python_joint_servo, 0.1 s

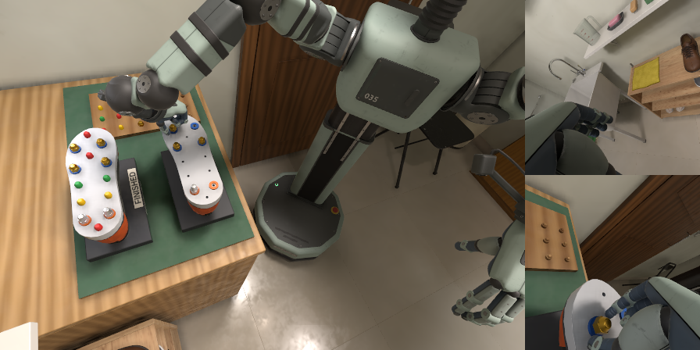R joints 128 20 -21 78 39 -81 125, 382 -475 191, 0 0 -100, -98 19 0, 15, tips 12 20 104, 12 59 105, 6 37 61, -8 34 55. L joints 150 21 49 97 56 -17 -17, 547 136 379, 0 0 -100, -100 0 0, 81, tips 13 10 103, 18 -89 104, 3 -89 105, -11 -90 102. Torso joints 811. Base. Camera 750 -158 737, -53 -8 -84, -38 91 15
right.servo_j([2.231, 0.344, -0.363, 1.356, 0.682, -1.408, 2.173])
right.gripper.move(0.015)
right.move_thumb(0.012, 0.020, 0.104)
right.move_index(0.012, 0.059, 0.105)
right.move_middle(0.006, 0.037, 0.061)
right.move_ring(-0.008, 0.034, 0.055)
left.servo_j([2.618, 0.372, 0.853, 1.693, 0.970, -0.304, -0.292])
left.gripper.move(0.081)
left.move_thumb(0.013, 0.010, 0.103)
left.move_index(0.018, -0.089, 0.104)
left.move_middle(0.003, -0.089, 0.105)
left.move_ring(-0.011, -0.090, 0.102)
torso.move(0.811)
base.move(0.000, 0.000, 0.000)

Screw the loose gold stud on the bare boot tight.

right.servo_j([2.278, 0.192, -0.430, 1.551, 0.550, -1.164, 1.943])
right.move_thumb(0.012, 0.021, 0.104)
right.move_middle(0.006, 0.037, 0.062)
left.servo_j([2.621, 0.371, 0.856, 1.696, 0.972, -0.305, -0.289])
